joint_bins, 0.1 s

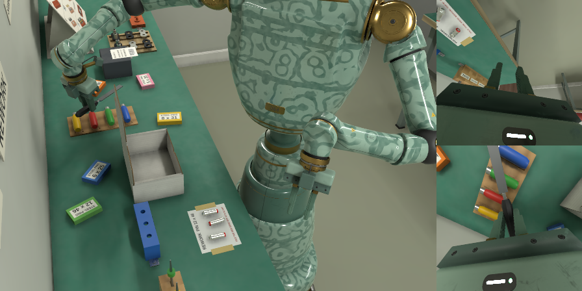R joints -10 71 2 87 107 -108 36, 282 -580 113, -20 2 -98, 9 100 0, 18. L joints 33 38 -51 122 65 -115 100, 427 175 147, 42 0 -91, -5 100 -2, 30. Torso joints 430. Base. Camera 1179 297 984, -69 -32 -65, -44 90 3

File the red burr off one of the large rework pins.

128 128 128 128 128 128 128 0 128 128 128 128 128 128 128 70 128 129 132 123
